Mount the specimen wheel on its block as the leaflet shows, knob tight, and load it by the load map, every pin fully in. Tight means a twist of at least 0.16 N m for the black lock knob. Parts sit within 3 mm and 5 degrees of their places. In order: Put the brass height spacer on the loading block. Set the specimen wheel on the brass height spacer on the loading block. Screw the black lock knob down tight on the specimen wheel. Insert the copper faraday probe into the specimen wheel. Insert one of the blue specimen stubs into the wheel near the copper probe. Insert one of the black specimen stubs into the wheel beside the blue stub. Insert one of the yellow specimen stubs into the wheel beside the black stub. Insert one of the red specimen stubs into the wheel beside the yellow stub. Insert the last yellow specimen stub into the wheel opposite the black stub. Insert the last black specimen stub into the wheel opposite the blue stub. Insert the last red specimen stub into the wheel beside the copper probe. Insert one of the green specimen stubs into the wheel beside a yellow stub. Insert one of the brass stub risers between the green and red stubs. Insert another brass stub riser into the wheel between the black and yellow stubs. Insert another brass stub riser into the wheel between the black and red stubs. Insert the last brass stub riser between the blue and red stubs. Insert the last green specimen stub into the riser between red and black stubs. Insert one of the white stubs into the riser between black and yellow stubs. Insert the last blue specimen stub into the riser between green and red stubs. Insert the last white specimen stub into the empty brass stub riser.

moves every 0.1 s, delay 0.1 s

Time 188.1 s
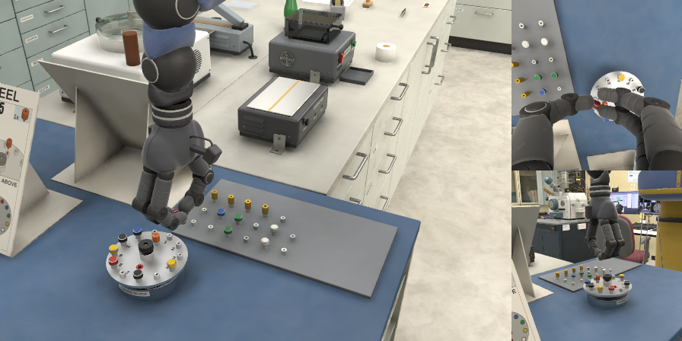C533 R466638427497600496437495423005t500485659i515510660m485514661e546517497

R495498499501527500500e495499491
R496501499501527500500e496503492
R495497499500526499500e495496490
R495499499500526499500e494498489
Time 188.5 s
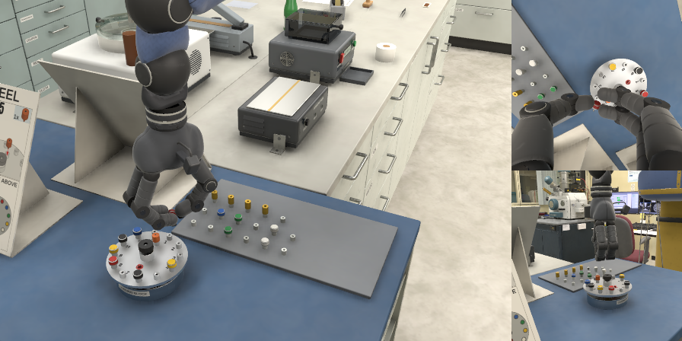C533 R464638426497600499412497453005t500485659i515510660m485514661e544516494

R495499499501527499500e495502489
R495500498501527499500e495501488
R495498498500526499500e496499490
R495499499500526499500e496504491
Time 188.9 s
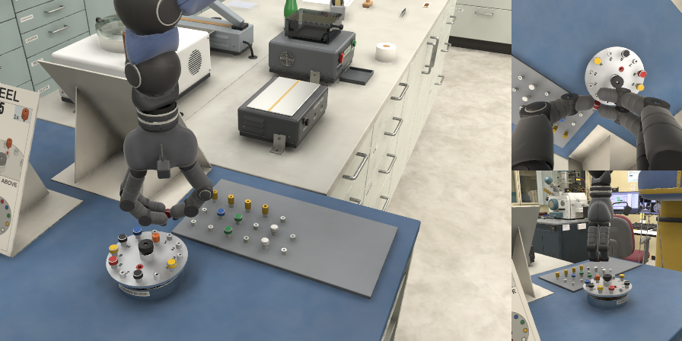C533 R462638426499600500400499491005t500485659i515510660m485514661e543515490

R495500499500525499500
R494503499500517500500
R494503499501507500500
R497502499501502500500
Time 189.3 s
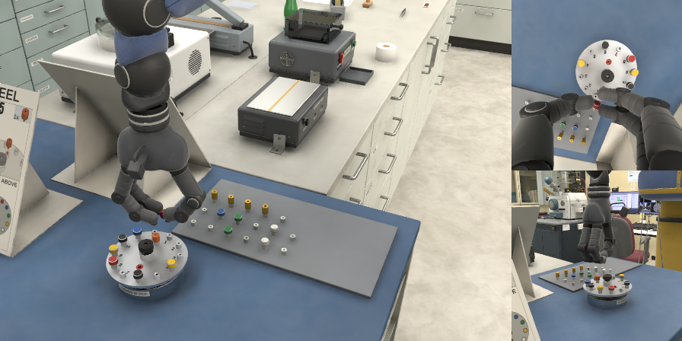C533 R459639427500600500403500525005t500485659i515510660m485514661e541518487

hold
hold
hold
hold
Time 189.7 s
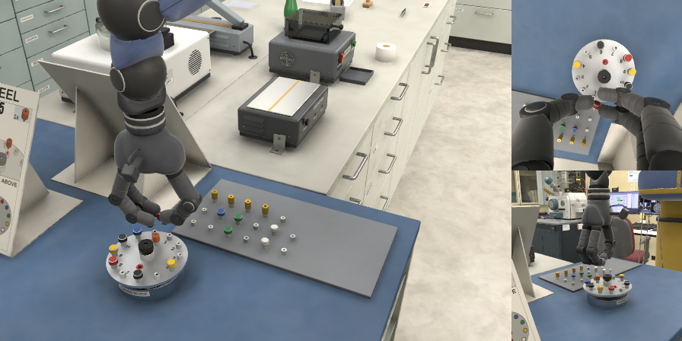C533 R458639427500600500403500526005t500485659i515510660m485514661e541518486

hold
hold
R501499498495500503500
R502498498490500507500
R503498501487501508500
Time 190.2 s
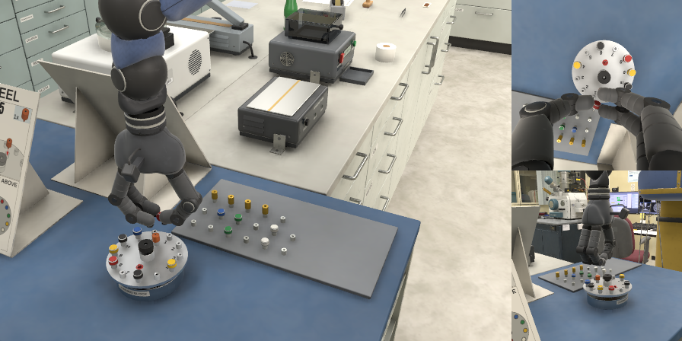C533 R458639426499600498403499526005t500485659i515510660m485514661e542518489

R503498501486501508500
R501498500486500509500
R501499499486500509500e526518538
R502498499486501509500
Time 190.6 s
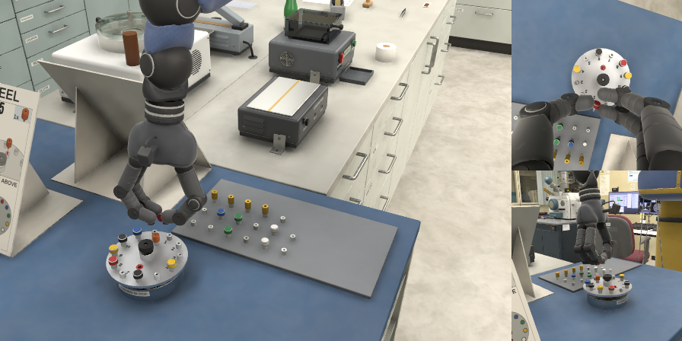C533 R458639426487597480404493527005t500485659i515510660m485514661e552524507

R503498500486501509500
R503498501486500509500
R502499502486500509500
R502499502486500509500
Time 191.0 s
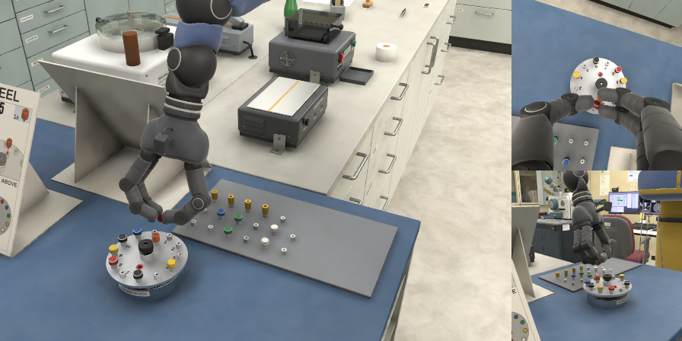C533 R459639426476589462405487530005t500485659i515510660m485514661e564532521

R502500501486501509500
R502499500486501509500e530526522
R502500501486500509500
R502499502486500509500
